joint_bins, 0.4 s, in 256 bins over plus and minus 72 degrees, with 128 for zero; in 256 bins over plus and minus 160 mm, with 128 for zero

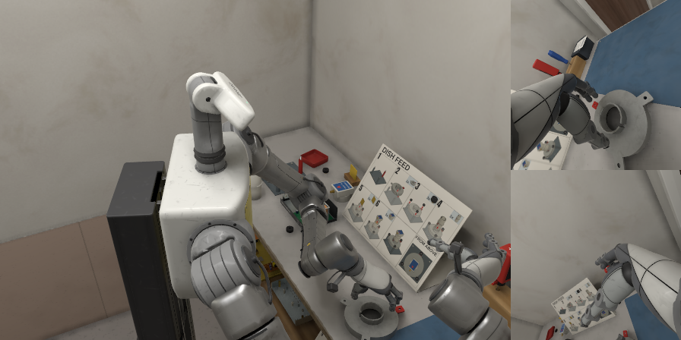R joints 29 42 -5 110 -97 57 -116, 578 -107 436, -7 97 -23, 99 4 -12, 104, tips 9 -10 133, 25 112 135, 7 113 135, -11 113 131. L joints 36 29 -79 126 -1 -101 67, 457 46 86, 8 25 -97, -95 31 0, 85, tips 10 0 134, 26 -101 136, 7 -101 135, -10 -43 71. Torso joints 811. Base. Camera 145 -897 1165, 0 83 -55, 100 -3 -4

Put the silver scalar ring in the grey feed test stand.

128 128 128 128 128 128 128 255 128 128 128 128 128 128 128 128 128 128 128 128 126 128 126 123 125 133 129 207 128 128 128 128 128 128 128 128 128 128 128 128 128 128 128 128
